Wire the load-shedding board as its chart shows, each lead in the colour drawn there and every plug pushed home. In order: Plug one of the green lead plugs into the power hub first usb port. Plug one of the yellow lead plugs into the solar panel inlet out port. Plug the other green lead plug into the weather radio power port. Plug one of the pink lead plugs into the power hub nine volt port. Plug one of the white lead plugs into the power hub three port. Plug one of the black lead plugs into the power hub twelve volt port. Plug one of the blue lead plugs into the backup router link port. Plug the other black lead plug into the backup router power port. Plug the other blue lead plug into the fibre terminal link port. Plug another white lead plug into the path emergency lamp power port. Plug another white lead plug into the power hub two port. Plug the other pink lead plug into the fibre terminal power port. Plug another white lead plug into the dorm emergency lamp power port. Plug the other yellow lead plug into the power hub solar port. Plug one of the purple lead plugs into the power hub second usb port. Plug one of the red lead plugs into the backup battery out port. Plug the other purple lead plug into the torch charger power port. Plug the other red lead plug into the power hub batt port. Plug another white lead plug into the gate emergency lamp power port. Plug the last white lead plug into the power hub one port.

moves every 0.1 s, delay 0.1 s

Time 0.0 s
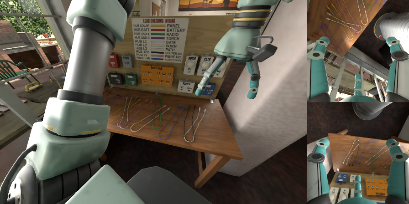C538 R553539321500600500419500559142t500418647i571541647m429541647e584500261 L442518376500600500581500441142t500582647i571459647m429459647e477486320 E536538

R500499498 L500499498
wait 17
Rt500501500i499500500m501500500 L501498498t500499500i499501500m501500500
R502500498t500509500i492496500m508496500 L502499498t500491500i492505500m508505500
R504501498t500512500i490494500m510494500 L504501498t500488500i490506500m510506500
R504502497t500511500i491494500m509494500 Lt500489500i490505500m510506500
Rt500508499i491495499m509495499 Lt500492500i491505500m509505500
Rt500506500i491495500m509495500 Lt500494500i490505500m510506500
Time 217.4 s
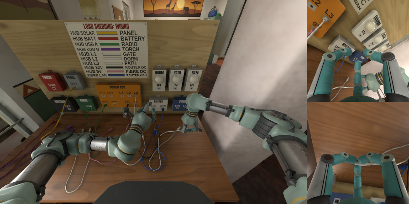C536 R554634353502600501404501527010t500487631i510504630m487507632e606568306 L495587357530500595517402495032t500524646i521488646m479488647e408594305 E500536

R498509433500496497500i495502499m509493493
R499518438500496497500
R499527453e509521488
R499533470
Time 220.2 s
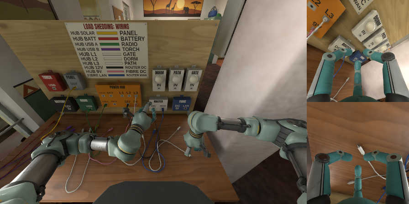C536 R553639327506600502402506520031t500477632i520512633m480512633e614570300 L495587357530500595517402495032t500524646i521488646m479488647e408594306 E500536

hold
R498496509500497500500
R497494521500494501500
R494491537499489501500
R493489548499485502500
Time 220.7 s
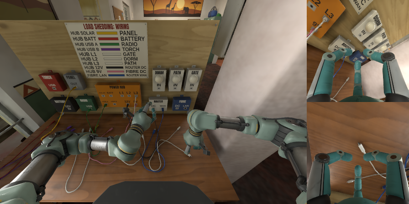C536 R553638330506600502402505517030t500477632i520512633m480512633e613570301 L495587357530500595517402495032t500524646i521488646m479488647e408594306 E500536

R492487557499482502500
R492486561499481502500
R491487563499481502500
R491490563499481502500
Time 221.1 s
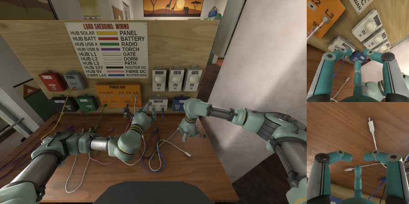C536 R550634351503600501400503495030t500477632i520512633m480512633e602569308 L495587357530500595517402495032t500524646i521488646m479488647e408594305 E500536

R492499559500483502500
R493509550500486502500
R496518533501491501500
R498521517501495500500
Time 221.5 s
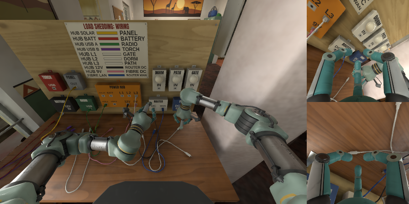C536 R547634369500600499403500477030t500477632i520512633m480512633e591571314 L495587357530500595517402495032t500524646i521488646m479488647e408594305 E500536

R500516506
hold
hold
hold
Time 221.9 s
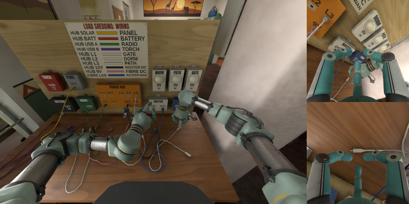C536 R547640374500600500404500473030t500477632i520512633m480512633e586575315 L495587357530500595517402495032t500524646i521488646m479488647e408594305 E500536

hold
R503509498500499500500
R506519498500498500500
R507528497500498500500
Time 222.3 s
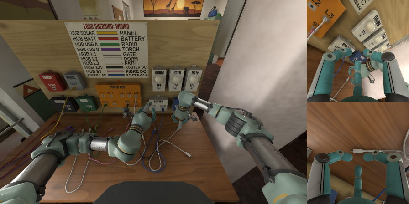C536 R548643374500600500404500472030t500477632i520512633m480512633e586577314 L495587357530500595517402495032t500524646i521488646m479488647e408594305 E500536

R506528497
R503524498501499500500
R501517499
R500509499
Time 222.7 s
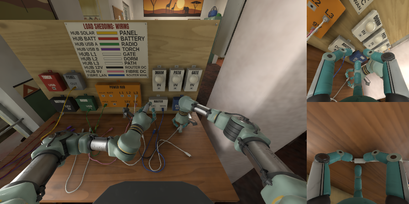C536 R549652373500600500404500471030t500477632i520512633m480512633e586582313 L495587357530500595517402495032t500524646i521488646m479488647e408594305 E500536

R500503499
hold
Rt500504501i497498501m503498501
Ri496498501
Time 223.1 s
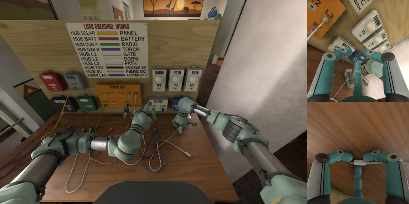C536 R549652374500600501404500470029t500478632i520511632m481512632e586583313 L495587357530500595517402495032t500524646i521488646m479488647e408594306 E500536

Rt500504501m504497501
Rt500504500i496498500m504497500
Ri496498500m504497500
Rt500503500i496498500m504497500
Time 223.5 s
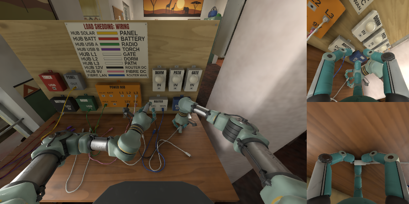C536 R549652374500600501404500470018t500483632i515508632m486508632e586583313 L495587357530500595517402495032t500524646i521488646m479488647e408594306 E500536

Rt500503500i496498500m501499500
Rt500504500i501501500m499501500
Rt500500499i499500499m502499499
Rt500502498i496498497m506497497
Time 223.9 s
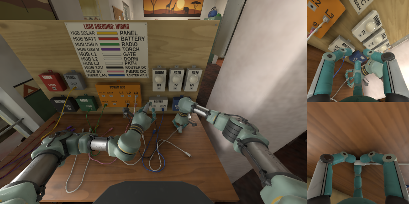C536 R549652374500600501404500470015t500486632i514508632m486508632e586583313 L495587357530500595517402495032t500524646i521488646m479488647e408594306 E500536

Rt500503497i492495495m509494494
Rt500504497m509494494
Rt500504498i493497497m508495495
Ri495500498
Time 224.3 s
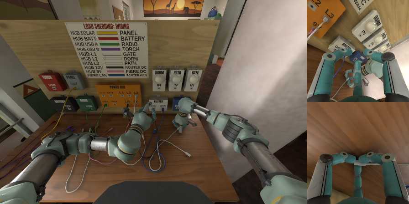C536 R549653374500600501404500470011t500486631i511504630m487507631e586583313 L495587357530500595517402495032t500524646i521488646m479488647e408594305 E500536

hold
hold
hold
R500495497
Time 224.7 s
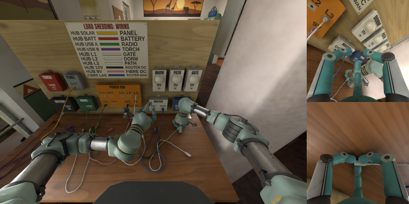C536 R549653374500600501404500470011t500486631i511504630m487507631e586583313 L495587357530500595517402495032t500524646i521488646m479488647e408594305 E500536

R500488497
R500478498
R501469498i495501498m508494495
R504460492500503500500
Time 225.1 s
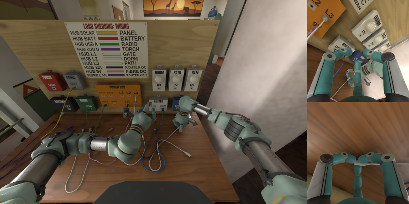C536 R549647373500600501404500471011t500486631i511505630m487507631e587580313 L495587357530500595517402495032t500524646i521488646m479488647e408594305 E500536

R509456484500507499500
R518462470501514499500
R525475457501520498500
R530490447501524498500
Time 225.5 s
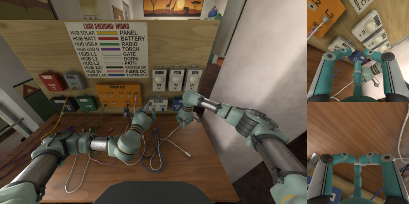C536 R554635365502600502401502484011t500486631i511505630m487507632e599572310 L495587357530500595517402495032t500524646i521488646m479488647e408594305 E500536

R531501445501526498500
R530512448501524498500i495502498m509493494
R526521455500521498500
R517529468500515499500
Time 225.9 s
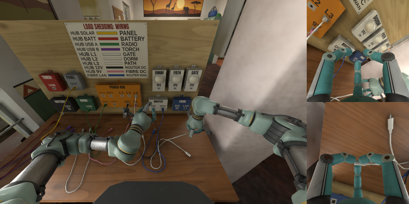C536 R565638348505600503401504512011t500486631i510505630m487507632e614571299 L495587357530500595517402495032t500524646i521488646m479488647e408594306 E500536

R509534481
R503531492
R501525497
R499518499
